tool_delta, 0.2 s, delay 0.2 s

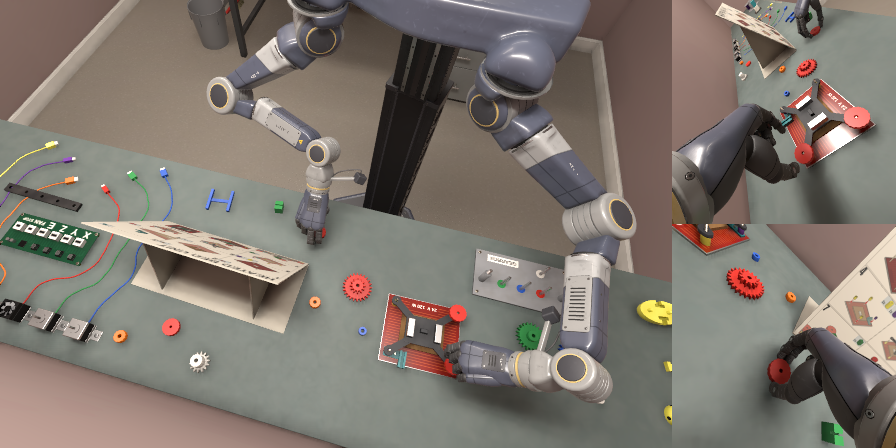R -18 904 456, 0 100 0, -23 0 -97, 38, tips 15 18 125, 24 71 126, 6 71 126, -10 41 66, -21 39 59. L 302 807 105, 0 100 0, 95 0 -30, 35, tips 14 -13 124, 15 -81 125, 6 -44 74, -10 -40 66, -21 -39 59. Base. Camera 921, 3 88 47, 100 -3 0

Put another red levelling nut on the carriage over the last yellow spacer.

R501500481500500500483t501515496i499492498m500493497r500500497l500500497 L500500500500500500499t500500500i500500500m500500500r500500500l501500500 B500500500
